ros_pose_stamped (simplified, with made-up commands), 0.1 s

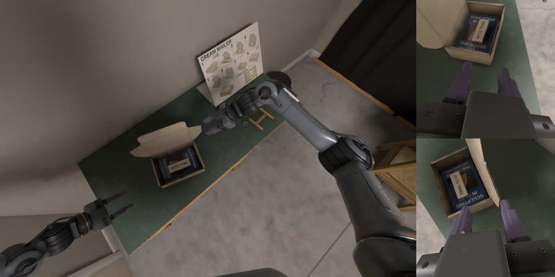R 534 -52 227, -1 71 -70, 100 0 -1, 48. L 283 301 197, 43 -68 -59, -90 -38 -22, 44. Base. Head -8 68. Camera 216 -8 884, 37 -5 -93, -14 -99 0
right_pose: {position: {x: 0.5345, y: -0.0520, z: 0.2266}, orientation: {x: -0.652, y: -0.653, z: -0.271, w: 0.275}}
right_gripper: {position: 0.0477}
left_pose: {position: {x: 0.2833, y: 0.3012, z: 0.1972}, orientation: {x: 0.715, y: -0.533, z: 0.423, w: 0.161}}
left_gripper: {position: 0.0444}
base: {forward: 0.0000, left: 0.0000, turn_left: 0.000}
head: {pan: -0.140, tilt: 1.187}

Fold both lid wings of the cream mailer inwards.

right_pose: {position: {x: 0.5421, y: -0.0519, z: 0.2193}, orientation: {x: -0.656, y: -0.651, z: -0.269, w: 0.270}}
right_gripper: {position: 0.0437}
left_pose: {position: {x: 0.3245, y: 0.3184, z: 0.1743}, orientation: {x: 0.699, y: -0.572, z: 0.412, w: 0.121}}
base: {forward: 0.0000, left: -0.0001, turn_left: 0.000}
